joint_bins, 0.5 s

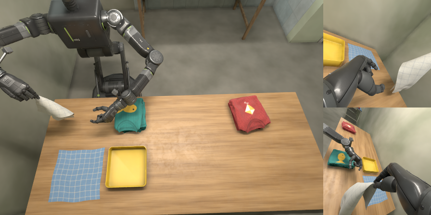R joints 114 39 -83 80 111 -66 -10, 553 -108 385, 9 14 -99, 56 81 17, 0, tips 12 42 125, 16 53 126, 6 45 62, -10 43 56, -22 42 51. L joints 57 44 -58 86 122 -30 20, 573 79 174, -13 -95 -28, -99 13 0, 32, tips 15 -15 124, 15 -79 125, 6 -44 74, -10 -40 66, -22 -39 60. Torso joints 270. Base. Camera 969 443 1074, -42 2 -91, 7 100 -1

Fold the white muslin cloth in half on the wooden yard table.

111 118 150 102 161 92 53 1 128 128 128 128 128 128 128 128 128 128 128 128 128 128 128 129 129 133 128 133 115 123 85 128 128 128 128 128 128 128 128 128 128 128 128 128 128 128 128 128 128 128
